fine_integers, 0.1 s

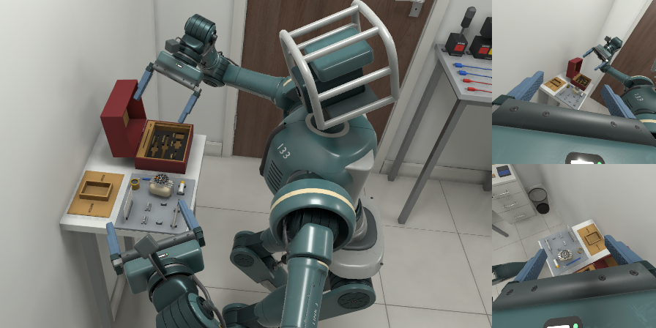R 427 -28 265, 35 63 -69, 94 -26 23, 110. L 351 382 347, 46 -88 -13, -88 -47 10, 110. Base. Camera 204 858 946, 0 -73 -68, -99 -9 9
42723,-2821,26523,-20397,-17045,-10567,11000,35110,38244,34692,16973,-9174,13983,11000,0,0,0

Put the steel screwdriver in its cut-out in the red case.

43702,2372,25262,-20874,-18281,-8196,11000,35091,38261,34696,16963,-9175,13986,11000,2,2,1
